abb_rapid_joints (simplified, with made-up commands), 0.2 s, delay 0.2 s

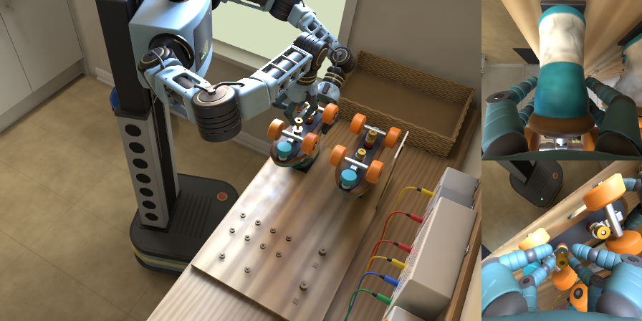R joints 113 50 -103 115 -70 87 -154, 411 -157 279, -5 7 -100, 80 60 0, 22, tips 19 -19 109, 19 19 109, -19 17 134, -19 -17 133. L joints 67 26 -82 76 -56 62 12, 466 -51 155, -28 -77 -57, 94 -34 0, 66, tips 19 41 131, 19 -41 131, -19 -42 131, -19 42 131. Torso joints 718. Base. Camera 418 -1084 1118, -11 65 -75, 98 19 2
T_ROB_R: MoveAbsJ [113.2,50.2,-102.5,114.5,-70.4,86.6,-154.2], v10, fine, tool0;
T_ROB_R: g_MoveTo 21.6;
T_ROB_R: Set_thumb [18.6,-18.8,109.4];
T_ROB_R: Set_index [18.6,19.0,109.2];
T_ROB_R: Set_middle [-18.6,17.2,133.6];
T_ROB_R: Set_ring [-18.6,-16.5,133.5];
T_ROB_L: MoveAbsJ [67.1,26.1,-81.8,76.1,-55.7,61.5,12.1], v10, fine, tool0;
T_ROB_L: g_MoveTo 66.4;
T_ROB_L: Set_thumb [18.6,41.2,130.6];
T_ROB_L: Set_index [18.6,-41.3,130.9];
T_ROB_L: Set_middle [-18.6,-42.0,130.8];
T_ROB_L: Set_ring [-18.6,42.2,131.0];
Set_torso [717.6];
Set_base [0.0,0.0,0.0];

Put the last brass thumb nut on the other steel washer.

T_ROB_R: MoveAbsJ [112.6,50.5,-102.9,114.6,-71.1,86.1,-154.5], v20, fine, tool0;
T_ROB_R: g_MoveTo 21.9;
T_ROB_R: Set_thumb [18.6,-18.9,109.5];
T_ROB_R: Set_index [18.6,19.2,109.4];
T_ROB_R: Set_middle [-18.6,11.7,132.2];
T_ROB_R: Set_ring [-18.6,-10.7,131.6];
T_ROB_L: g_MoveTo 51.7;
T_ROB_L: Set_thumb [18.6,12.5,124.7];
T_ROB_L: Set_index [19.6,1.7,117.9];
T_ROB_L: Set_middle [-17.6,1.0,117.8];
T_ROB_L: Set_ring [-16.6,0.2,119.0];
Set_base [0.0,-0.1,0.0];
